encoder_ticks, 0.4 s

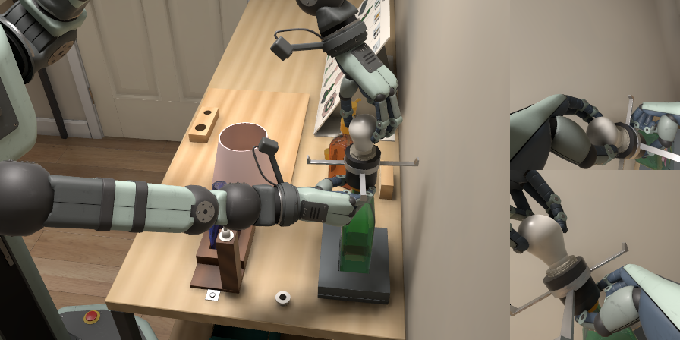R joints 90 -17 47 46 -7 24 30, 661 243 988, 25 95 -21, 97 -26 -1, 16, tips 12 20 104, 13 58 105, 6 38 52, -9 37 46. L joints 138 8 -7 70 -18 -32 -12, 660 245 1095, 0 0 -100, -96 28 0, 37, tips 13 -14 105, 21 -63 105, 6 -64 105, -8 -34 49. Torso joints 726. Base. Camera 829 -372 1545, -38 67 -64, 89 46 -5
3071,1857,2585,2569,1964,2319,2386,16,12,20,104,13,58,105,6,38,52,-9,37,46,3620,2134,1964,2842,1841,1679,1908,37,13,-14,105,21,-63,105,6,-64,105,-8,-34,49,726,0,0,2048

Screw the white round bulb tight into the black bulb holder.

3072,1859,2585,2574,1962,2321,2386,0,15,49,94,17,30,94,6,38,53,-9,37,47,3396,2282,2191,2453,1636,1301,1627,23,14,-40,97,19,-49,102,5,-50,101,-8,-35,47,726,0,0,2048
